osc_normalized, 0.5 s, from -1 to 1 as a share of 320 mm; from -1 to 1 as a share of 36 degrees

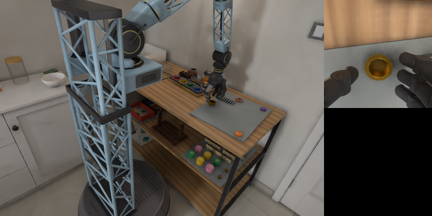R 634 -138 849, 1 0 -100, 99 -11 1, 62, tips 0 -44 176, 30 41 178, 0 42 178, -30 42 178. Base. Camera -412 -721 1499, 59 59 -55, 73 -68 5

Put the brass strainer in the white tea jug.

[0.000, -0.005, -0.054, 0.000, 0.000, 0.000, 0.17, 0.000, 0.000, 0.000, 0.000, 0.000, 0.000, 0.000, 0.000, 0.000, 0.000, 0.000, 0.000, 0.000, 0.000, 0.000]
